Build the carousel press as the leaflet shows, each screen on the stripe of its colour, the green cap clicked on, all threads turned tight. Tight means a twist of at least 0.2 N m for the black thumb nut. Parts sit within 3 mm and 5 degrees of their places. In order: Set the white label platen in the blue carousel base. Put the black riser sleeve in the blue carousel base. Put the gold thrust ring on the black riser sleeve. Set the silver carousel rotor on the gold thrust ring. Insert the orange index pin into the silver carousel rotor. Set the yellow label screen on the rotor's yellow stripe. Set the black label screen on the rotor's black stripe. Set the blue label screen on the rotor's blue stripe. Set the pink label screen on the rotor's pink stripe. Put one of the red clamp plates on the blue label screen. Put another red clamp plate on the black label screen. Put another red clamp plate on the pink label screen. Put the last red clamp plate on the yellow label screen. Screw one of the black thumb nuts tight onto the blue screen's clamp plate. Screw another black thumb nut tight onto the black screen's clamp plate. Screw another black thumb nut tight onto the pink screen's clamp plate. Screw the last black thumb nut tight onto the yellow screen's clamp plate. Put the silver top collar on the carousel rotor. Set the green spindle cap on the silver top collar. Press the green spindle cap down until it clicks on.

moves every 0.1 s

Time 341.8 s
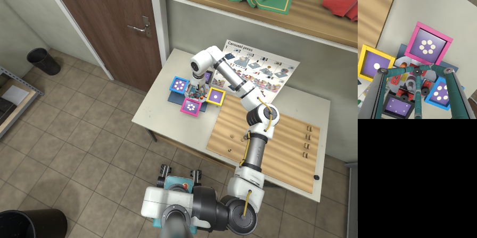C570 R520715371501600500414501551020t500483699i516504698m488511699e583654309

R499498499500528500500i477497492m515483492
hold
R499499499500500500500i476499492m514481492
hold
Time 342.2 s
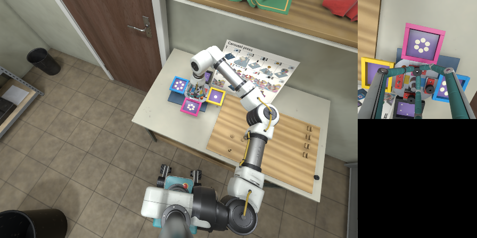C570 R520715371501600500422501562020t500483699i515505698m488510699e583654309

hold
Ri476500492m514480492
hold
Rt500513496i481495493m515486493
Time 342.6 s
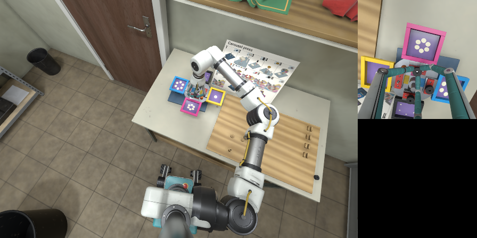C570 R520715371501600500421501561020t500483699i515505698m487510699e583654309

R499498499500498500500t500506498i490500497m506492497
R499496499501495500500t500499500i501500500m500501500
R499496499501490500500t500499500m499500500
R498496499501485500500t500499500i501501500m499500500
